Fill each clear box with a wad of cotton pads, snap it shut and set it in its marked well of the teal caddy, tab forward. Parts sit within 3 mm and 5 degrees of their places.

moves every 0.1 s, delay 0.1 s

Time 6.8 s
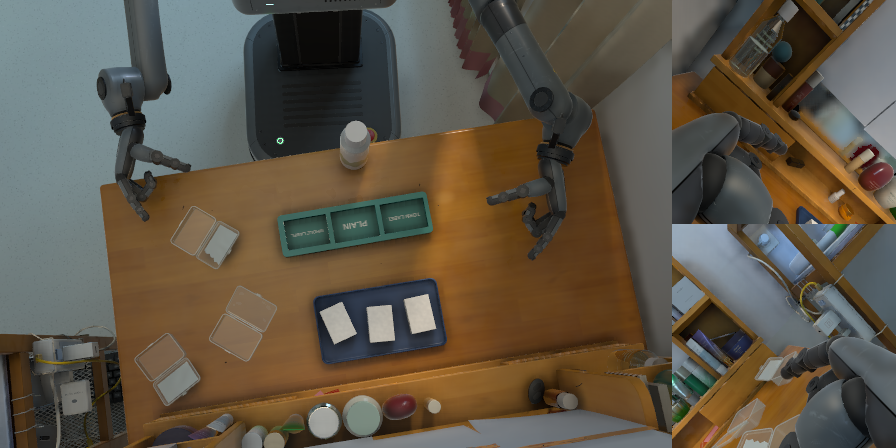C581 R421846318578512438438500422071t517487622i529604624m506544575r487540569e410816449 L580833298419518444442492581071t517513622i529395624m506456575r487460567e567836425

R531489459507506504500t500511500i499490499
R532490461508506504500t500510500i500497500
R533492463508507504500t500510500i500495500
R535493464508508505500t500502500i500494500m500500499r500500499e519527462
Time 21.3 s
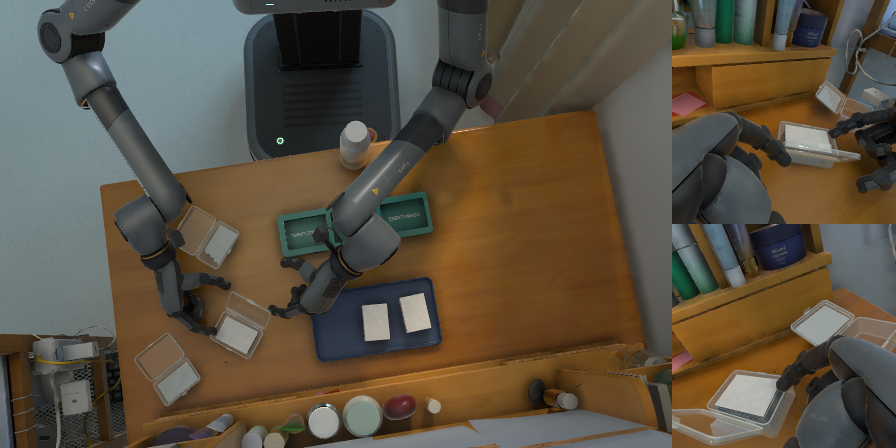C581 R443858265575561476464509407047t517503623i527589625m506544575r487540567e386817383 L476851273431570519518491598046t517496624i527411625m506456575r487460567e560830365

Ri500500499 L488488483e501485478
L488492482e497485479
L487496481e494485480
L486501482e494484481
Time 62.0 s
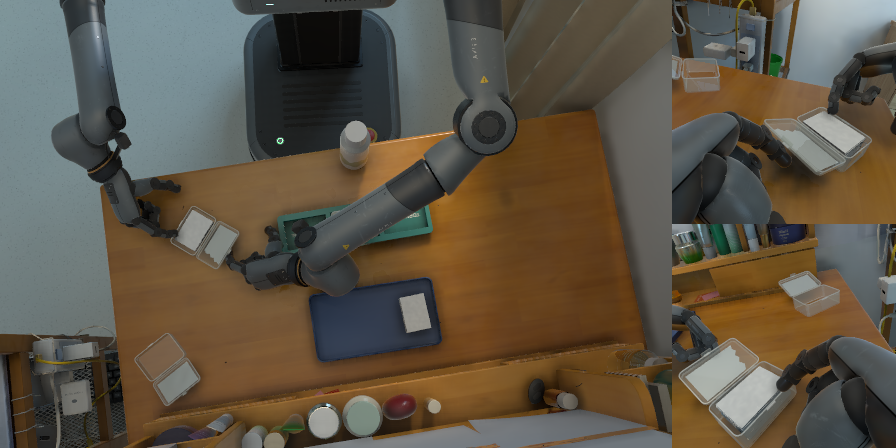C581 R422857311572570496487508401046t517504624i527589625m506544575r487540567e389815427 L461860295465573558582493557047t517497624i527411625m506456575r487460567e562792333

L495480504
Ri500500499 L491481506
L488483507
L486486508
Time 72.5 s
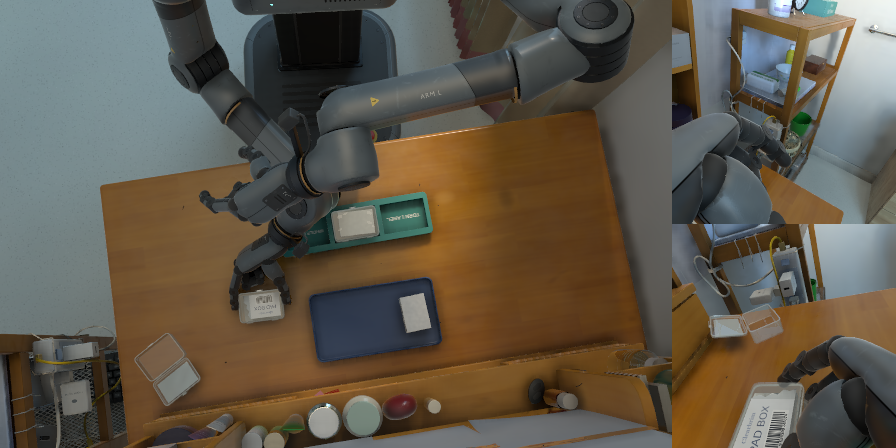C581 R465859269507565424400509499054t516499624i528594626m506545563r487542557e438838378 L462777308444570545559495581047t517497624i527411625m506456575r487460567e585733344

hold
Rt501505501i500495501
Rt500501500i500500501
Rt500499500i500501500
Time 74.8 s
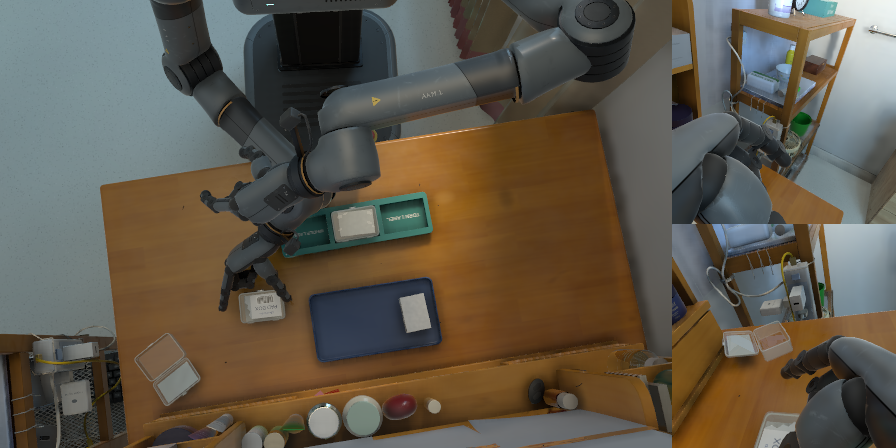C581 R462847268512566426401511493070t517488622i529605624m506544575r487540566e433837376 L462777308444570545559495581046t517496624i527411625m506456575r487460567e585733344

R472492490503484496500e477499510 L505505487501492501500
R473494490502484496500e475497508 L511510477501486502500e499484508
R476496491502486496500e475496505 L512515474501484502500
R478496492502488496500 L510518477501486502500
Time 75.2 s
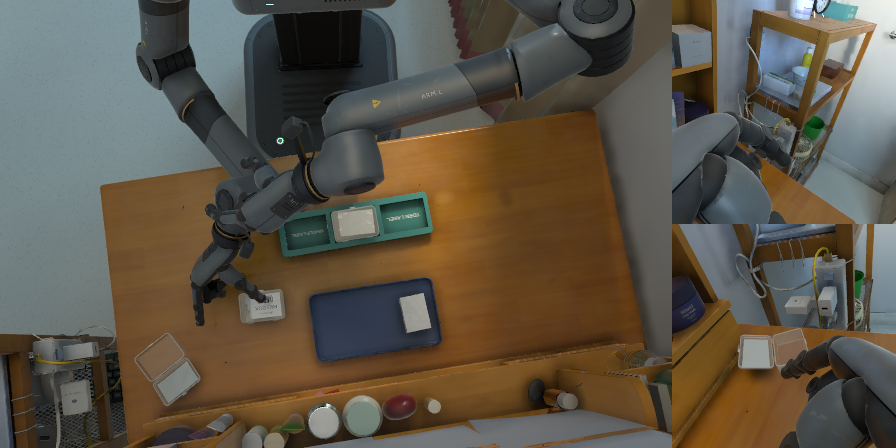C581 R451844264533567434406519471070t517488622i529605624m506544575r487540566e422836379 L464780303439569539549494587046t517496624i527411625m506456575r487460567e585730346

R478497492502488496500 L509523481501488502500e504512496
R478498492502487497500 L510528481501488502500e515541487
R479498491503487497500 L511533479500487502500e518554486
R477499490503486496500 L511538476500486502500e515559488
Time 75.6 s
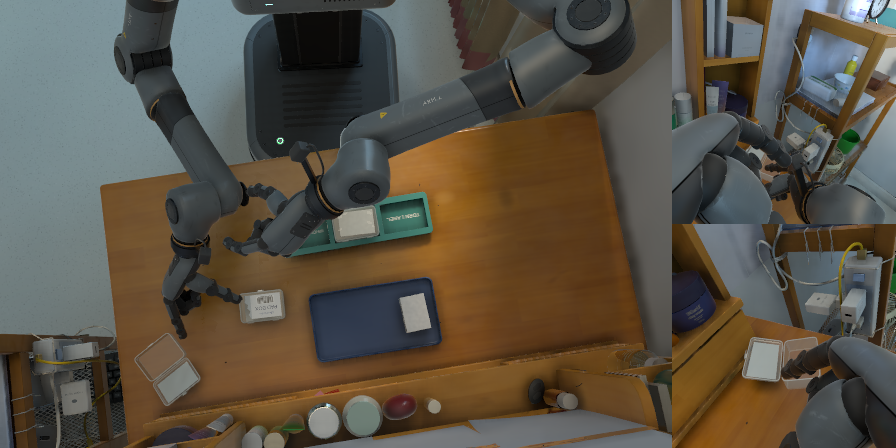C581 R441842261549567444414525455070t517488622i529605624m506544575r487540566e412834380 L468790294431567528532493595046t517496624i527411625m506456575r487460567e587734344

R474500489503485496500 L510542476501485503500e509563490
R472501489503484495500 L510544476501485503500e506560494
R473502489503484495500 L510545477500485503500
R482501493502490497500 L510546478500486502500
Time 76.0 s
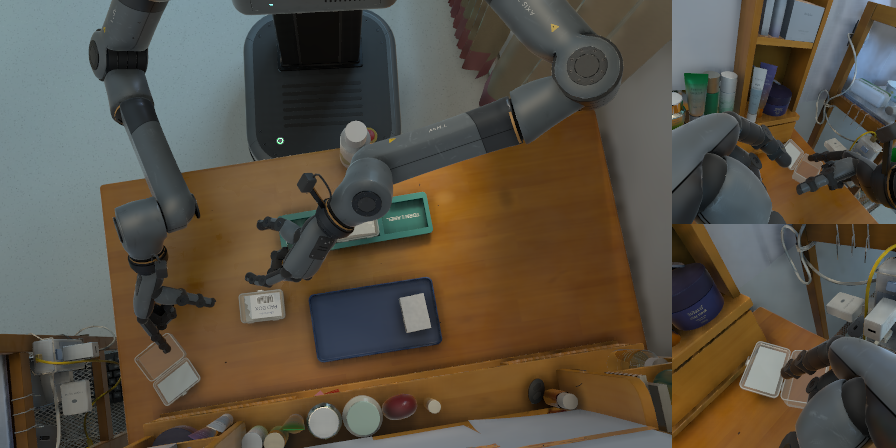C581 R431842257565565460429533438070t517488622i529605624m506544575r487540566e402828378 L472808283425565514511492599046t517496624i527411625m506456575r487460567e591759340

R493500498501496499500 L509547480501488502500
L508548482501489502500e492548504
L507549484500489502500e490546506
L506549484500489502500
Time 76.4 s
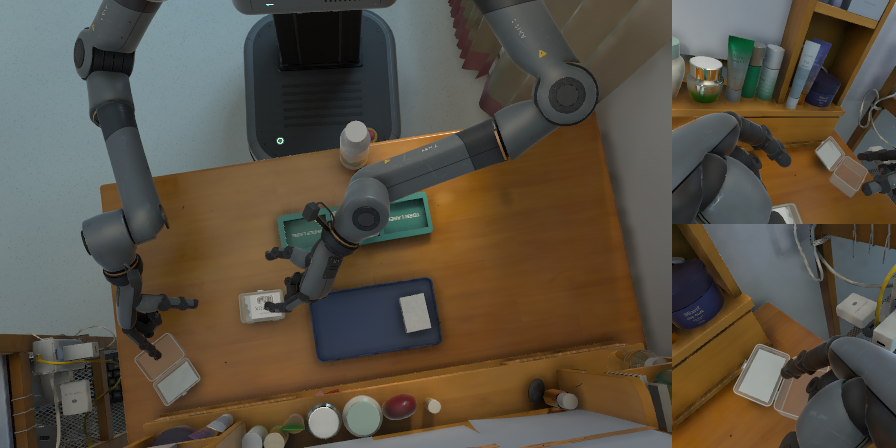C581 R426842256570564468436536432070t517488622i529605624m506544575r487540566e398825377 L476829274422563500493491599046t517496624i527411625m506456575r487460567e589781341

L506548485500490501500
L505533490500494501500
hold
L500501500500499500500
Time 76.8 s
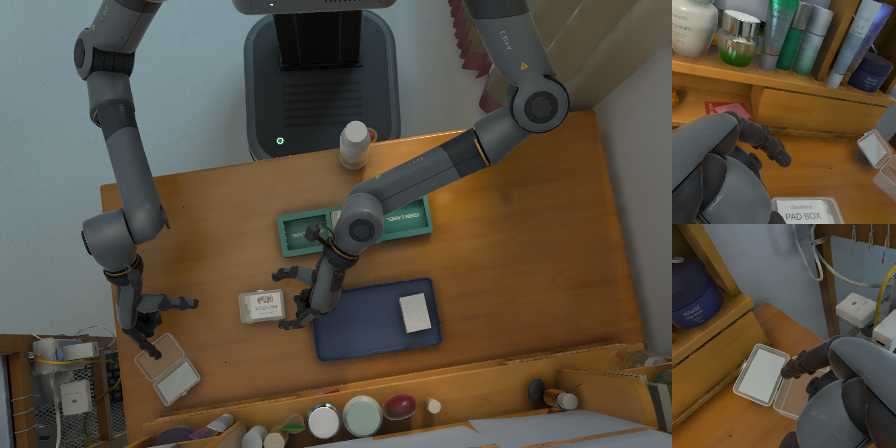C581 R426842256570564468436536432070t517488622i529605624m506544575r487540566e398825376 L478848267422561490480490598046t517496624i527411625m506456575r487460567e584798344

hold
hold
L492508499
L485517498500501500500
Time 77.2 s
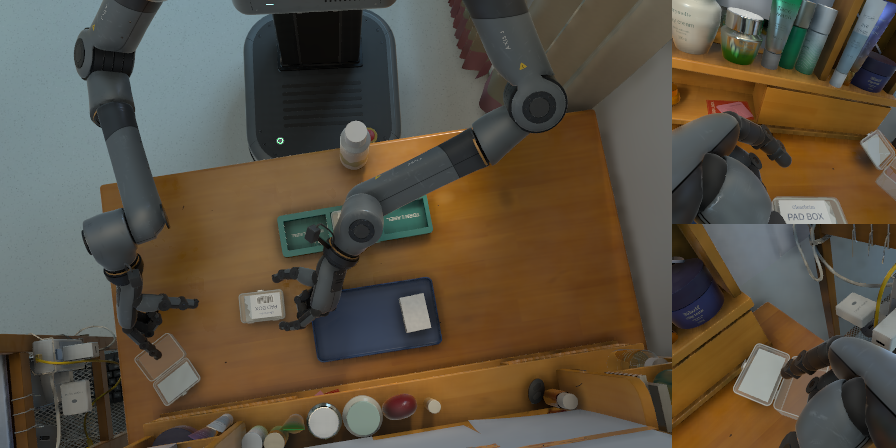C581 R426842256570564468436536432070t517488622i529605624m506544575r487540566e398825376 L478848267422561490479490597046t517496624i527411625m506456575r487460567e584799345

L487522499e484512498
L493521499e489511501
L498517499
L500512500
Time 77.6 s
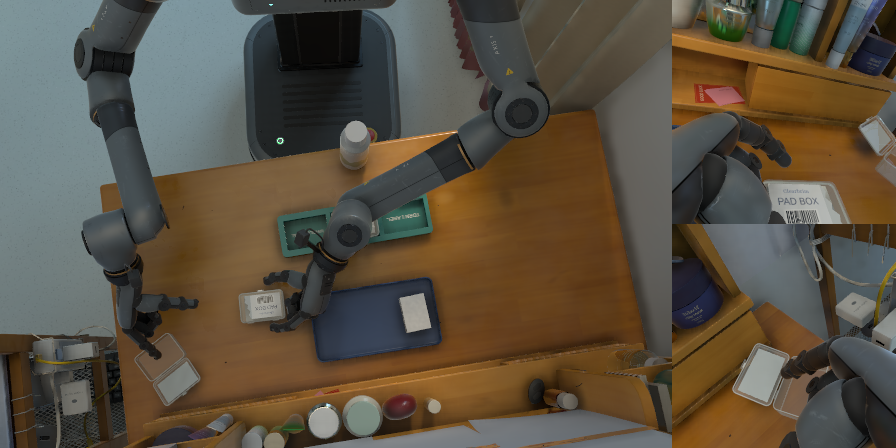C581 R426843256570564468436536432070t517488622i529605624m506544575r487540566e398825377 L473857267422562490480490598046t517496624i527411625m506456575r487460567e578804344

hold
hold
L500500500
hold
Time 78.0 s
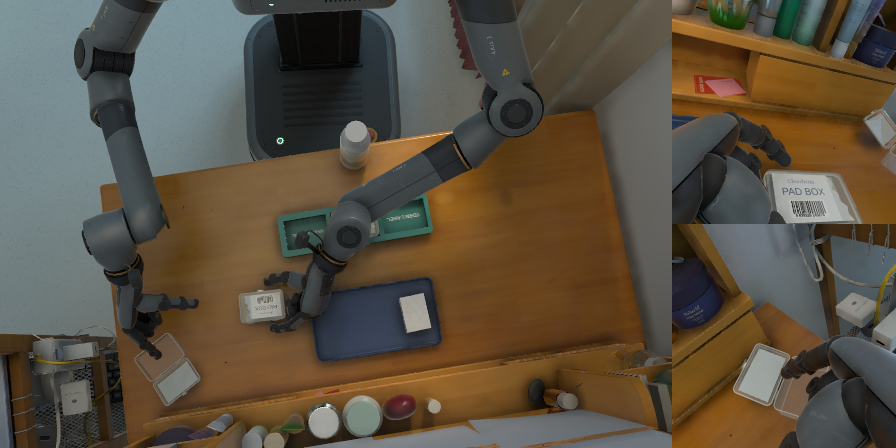C581 R426842256570564468436536432070t517488622i529605624m506544575r487540566e398825376 L473860267422561490480490598046t517496624i527411625m506456575r487460567e576807345

Lt500499500i500504500
Lt500493500i499509500
Lt500490500i499512500
Lt500490500i500506500
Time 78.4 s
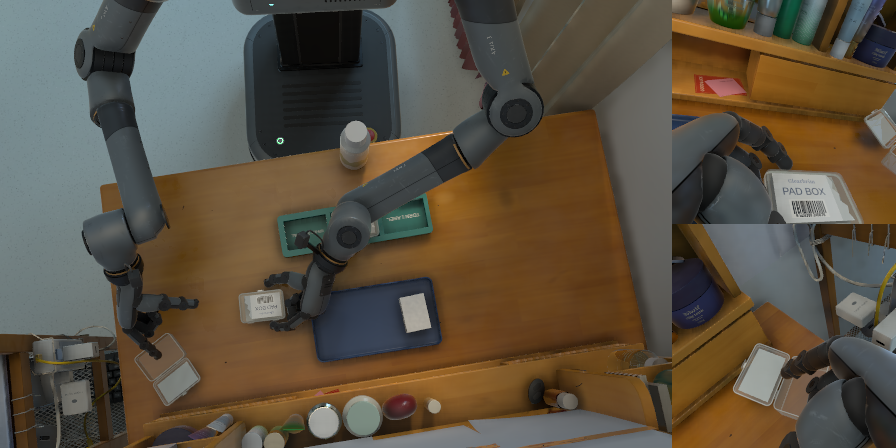C581 R427842256570564468436536432070t517488622i529605624m506544575r487540566e398825376 L473860267422561490480490598039t517492624i527418625m506456575r487460567e576807346

Lt500493500i500505500
Lt500499500m500500499r500500499
Lt500495500i499510499m500500497r500500497
Lt501491499i499514498
Lt501489499i499512498m500500497r500500497
Lt501486499i499513498m500500497r500500497
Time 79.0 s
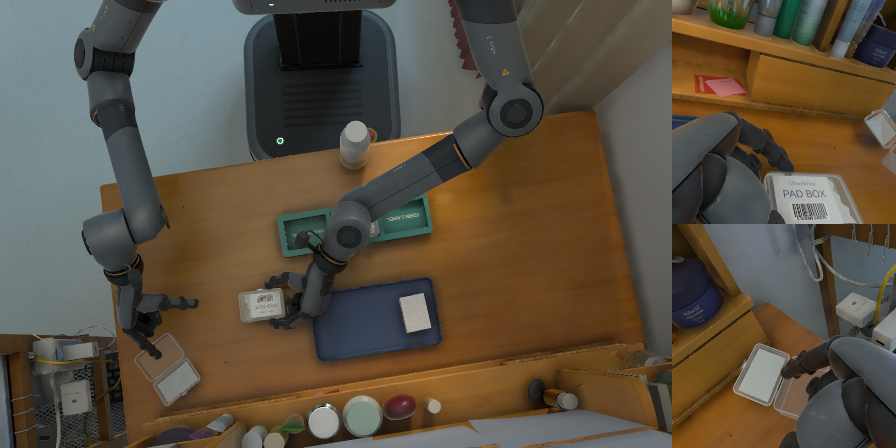C581 R427842256570564468436536432070t517488622i529605624m506544575r487540566e398825376 L473860267422561490480490598034t517490624i526423625m506456572r487460564e576807346

Li499513498m500500497r500500497
Lm500500497r500500497
Lm500500497r500500497
L500498500
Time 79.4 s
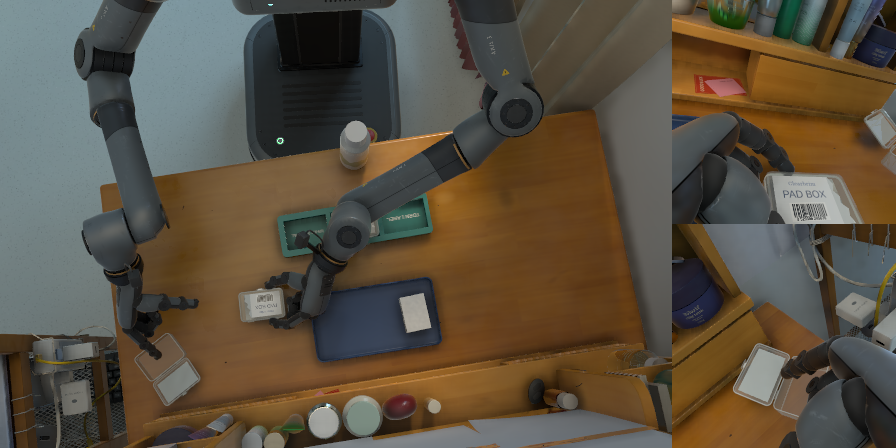C581 R427842256570564468436536432070t517488622i529605624m506544575r487540566e398825376 L473860267422561490480490598033t516489624i526423625m506456568r487460560e576807346

L500490500m500500497r500499498
L500480500
L500468501
L500459501t503486499m500499498r500499499e512470488
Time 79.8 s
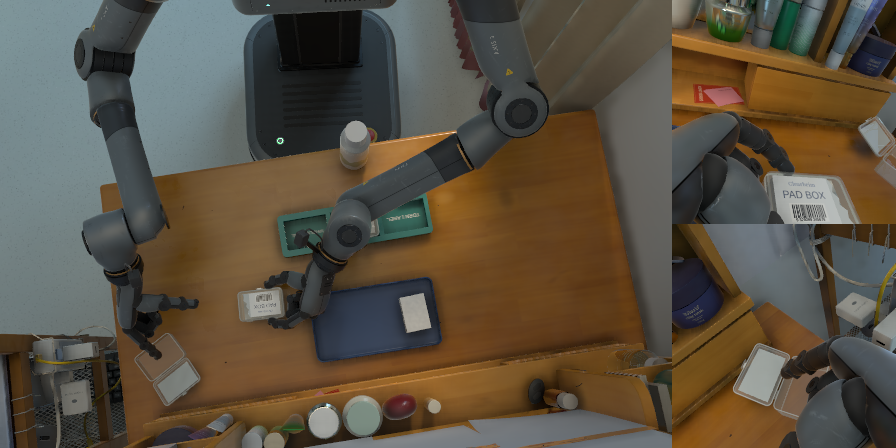C581 R427842256570564468436536432070t517488622i529605624m506544575r487540566e398825376 L473854267422561490480490597033t515489624i526423625m506456565r487459558e578804344

L500454501
L500452500
L500451501500501499500e509465491
L500454501e507465492
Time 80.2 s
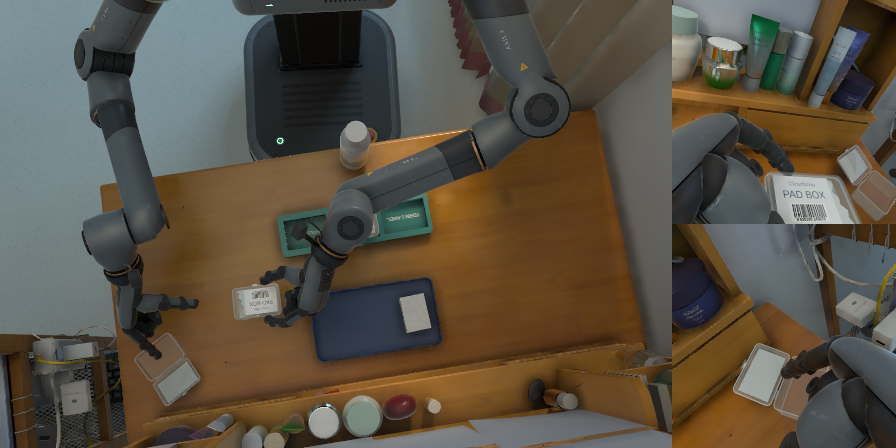C581 R427842256570564468436536432070t517488622i529605624m506544575r487540566e398825376 L473833267422561490480490597034t516489624i526423625m506455563r487458557e583792340

L500471501
hold
hold
hold
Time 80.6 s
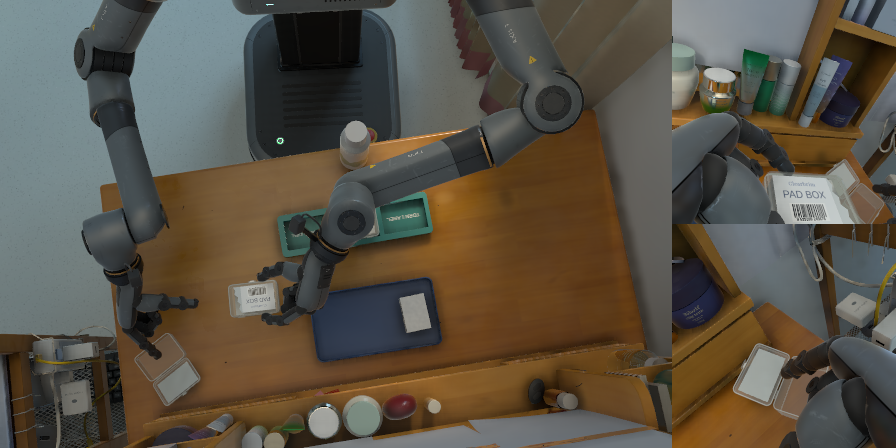C581 R426842256570564468436536432070t517488622i529605624m506544575r487540566e398825376 L473823267422562490480490598034t516489624i526423625m506455563r487458557e585782338

hold
L499500501
L497501504500501500500
L495502508500502500500e500511503
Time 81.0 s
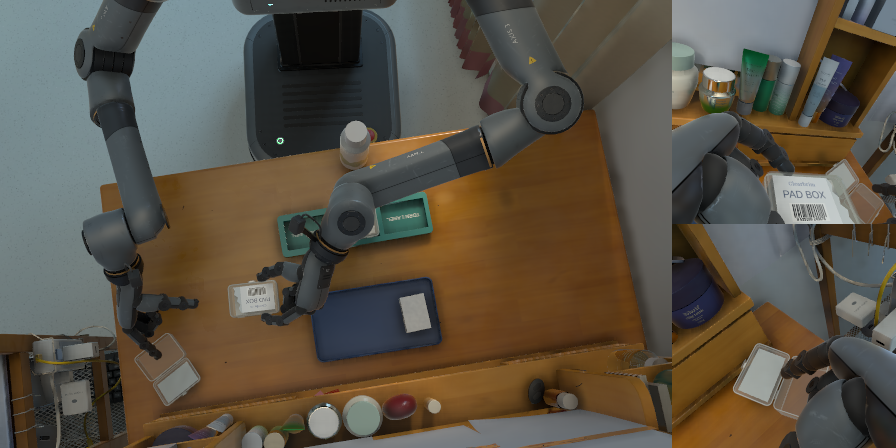C581 R427842256570564468436536432070t517488622i529605624m506544575r487540566e398825376 L473824267422562491481490598034t516489624i526423625m506455563r487458557e584782338

L492503513500503500500e500519506
L490503516500504500500e498523507
L488501520500505500500e498527510
L490500522500505500500e497532513
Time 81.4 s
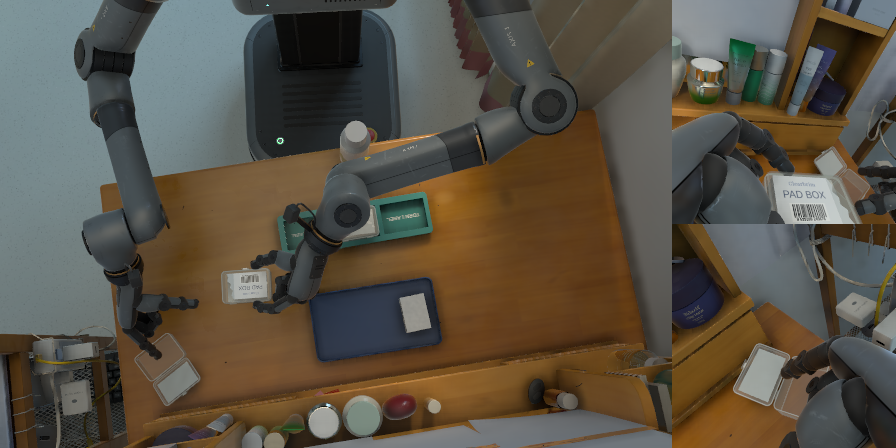C581 R427842256570564468436536432070t517488622i529605624m506544575r487540566e398825376 L469825273422562495486490599034t516489624i526423625m506455563r487458557e584789340

R500500500 L492499522500505501500e496536517
L497497521500505500500e495539521
L504494520500505500500e494540526
L512494517e494540531
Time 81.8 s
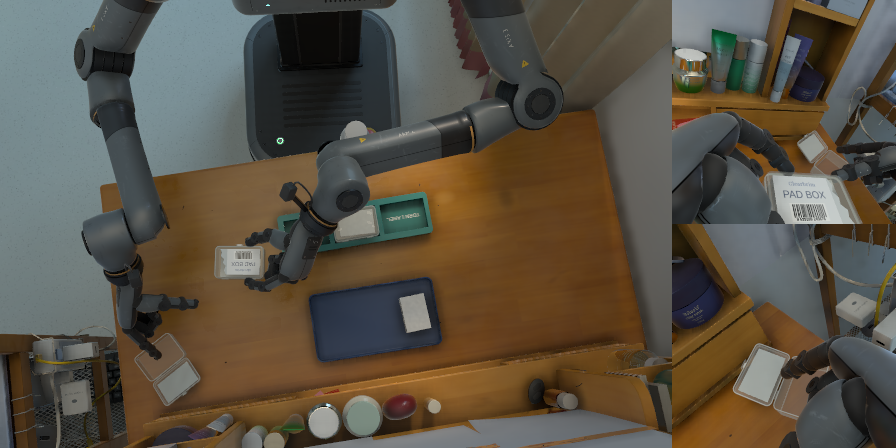C581 R426843256570564468436536432070t517488622i529605624m506544575r487540566e398825376 L467824283421562501494490599034t516489624i526423625m506455563r487458557e583804347

L522495513500502500500t504486499r500499499e494540536
L532498510e493538541
L540501507500499500500e493534545
L547505507500496500500e492531548
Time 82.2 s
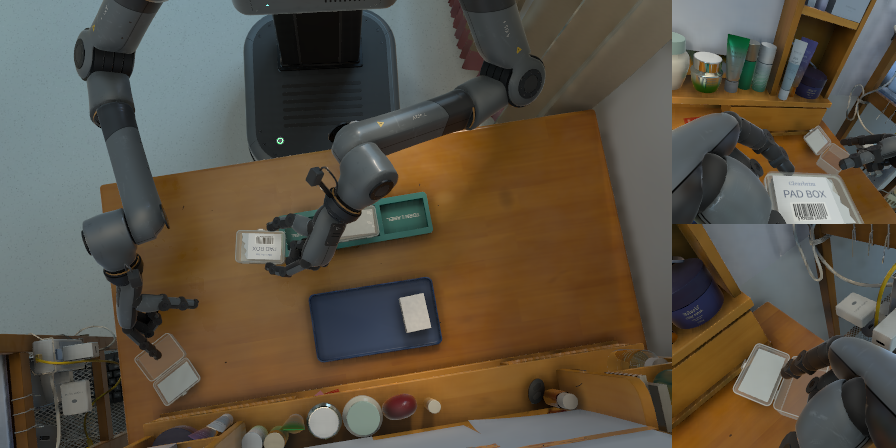C581 R426842256570564468436536432070t517488622i529605624m506544575r487540566e398825376 L476822288421562503497490599034t517489624i526423625m506455563r486457556e581821363

L552510508500495500500e492527551
L555515510500495500500e491522552
L555517512501495499500e490517552
L554519515501495499500e488512550
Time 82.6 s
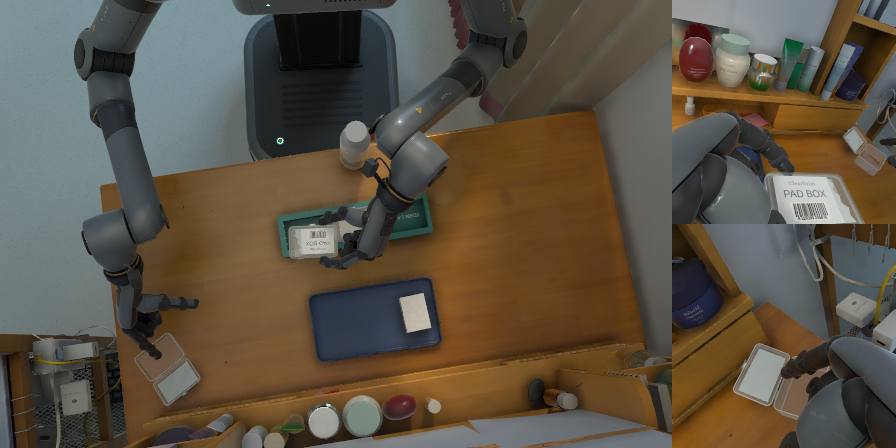C581 R427842256570564468436536432070t517488622i529605624m506544575r487540566e398825376 L501827292421562497489490599034t518489624i526423625m506455563r486457556e578833385

L552520517500495500500t501486499e488508549
L549519519500495500500e487505546
L546518521500495500500e487502542
L541517521500496500500e487500537
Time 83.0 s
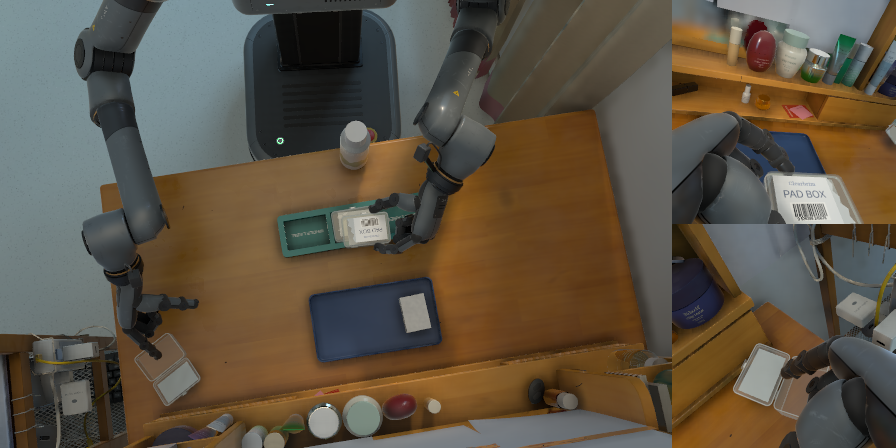C581 R427842256570564468436536432070t517488622i529605624m506544575r487540566e398825376 L524835299422562491481490598034t517489624i526423625m506455563r486457556e573837407

L534515520500496500500e488498531
L528513518500497499500e490497525
L523510515501498499500e492497519
L517507512501499500500e494498513
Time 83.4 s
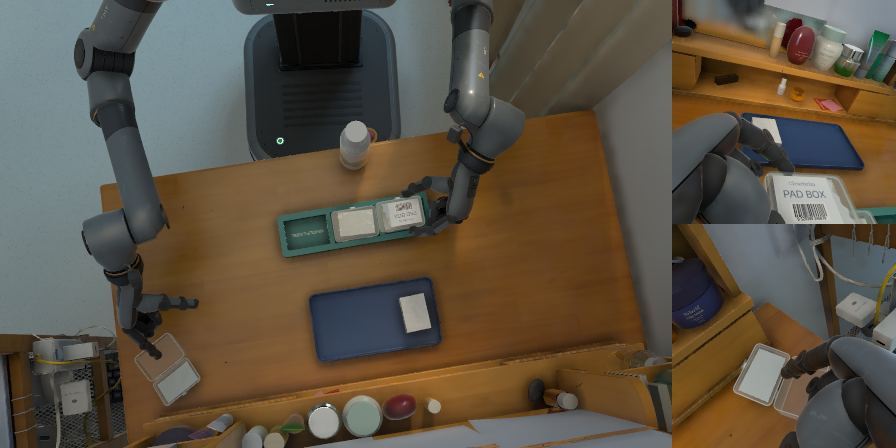C581 R427842256570564468436536432070t517488622i529605624m506544575r487540566e398825376 L539841307423562487476491597034t517489624i526423625m506455563r486457556e568837422

L510504507500499500500
hold
hold
hold
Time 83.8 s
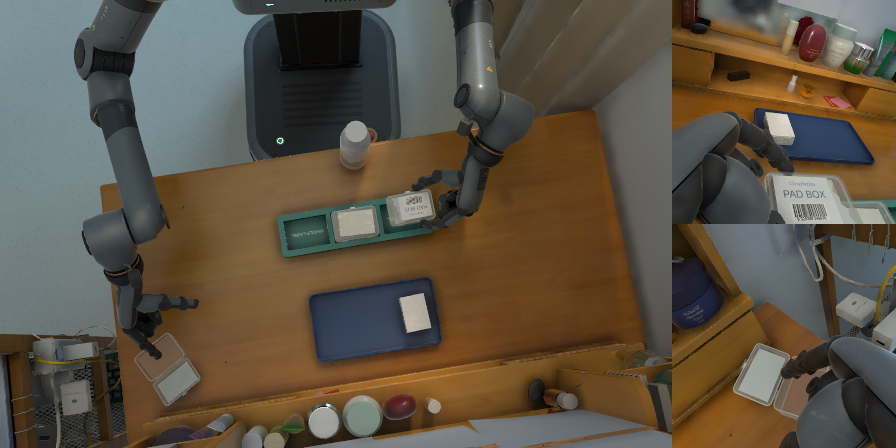C581 R427842256570564468436536432070t517488622i529605624m506544575r487540566e398825376 L542842309423562486475490596034t517489624i526423625m506455563r486457556e566836426

L500500500
L500501500501500500500
L499507499504500500500
L497514497507501500500
L496518495509501500500
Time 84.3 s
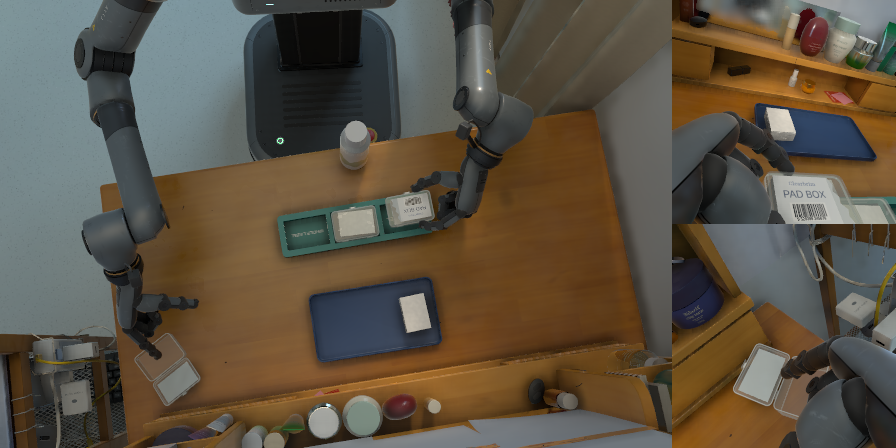C581 R427842256570564468436536432070t517488622i529605624m506544575r487540566e398825376 L542845309423563489475486596034t517489624i526423625m506455563r486457556e567836425

L496518495509500500500
L497515497506500500500
L499511499
L499507499
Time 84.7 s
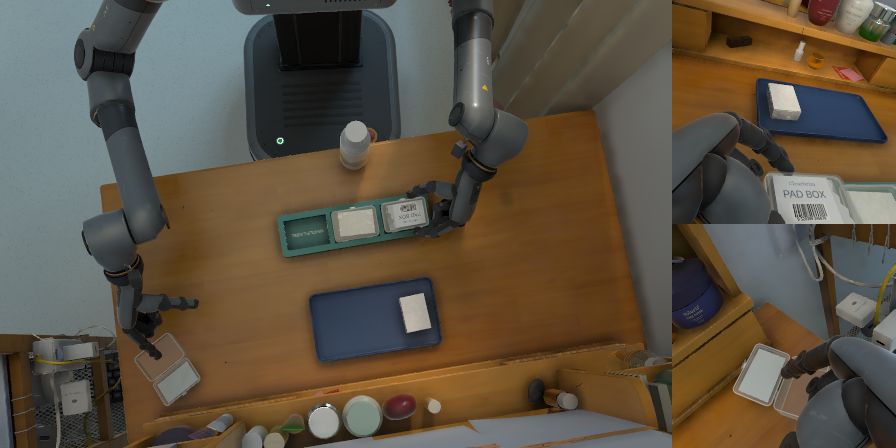C581 R426843256570564468436536432070t517488622i529605624m506544575r487540566e398825376 L540852308423564496476476594034t517489624i526423625m506455563r486457556e568837421

L499504498
L500506500494500503500
L501511504488500506500
L502512506488500506500
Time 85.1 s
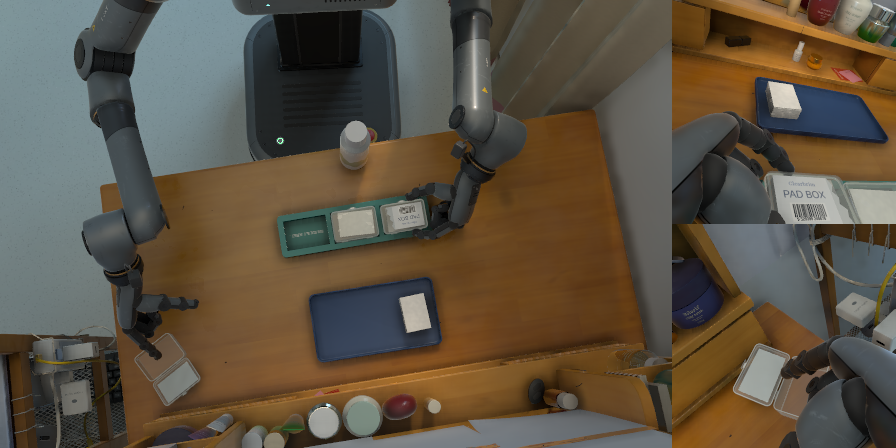C581 R427843256570564468436536432070t517488622i529605624m506544575r487540566e398825376 L540855307421561493477481595034t517489624i526423625m506455563r486457556e567837422

L503510504493500504500
L502506502497499502500
hold
L500500500500500500500
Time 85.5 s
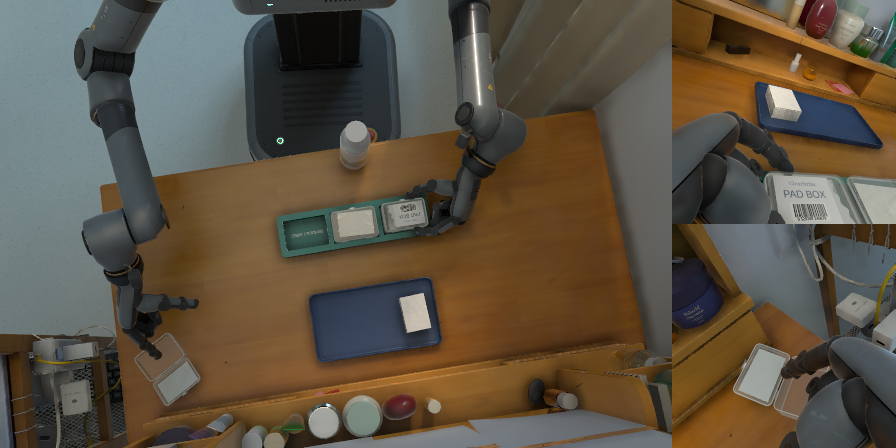C581 R427842256570564468436536432070t517488622i529605624m506544575r487540566e398825376 L541858309418556486477489597034t517489624i526423625m506455563r486457556e565836428

L500500500
Lt502489499i499511499
Lt501496500i500504500
Lt500501500i500499500
